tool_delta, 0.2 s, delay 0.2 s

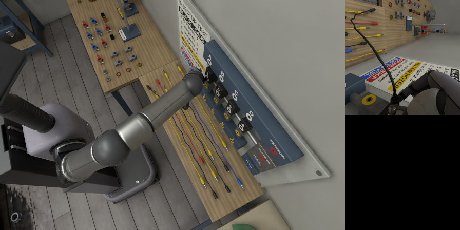R 61 690 435, 60 77 24, -51 14 85, 1, tips 14 31 104, 14 50 106, 6 38 53, -8 36 47. Base. Camera 1819, -8 92 38, 100 8 0

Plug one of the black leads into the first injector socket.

R497498505479497518499t499529485i505469483m500500501r500500500 B500500500
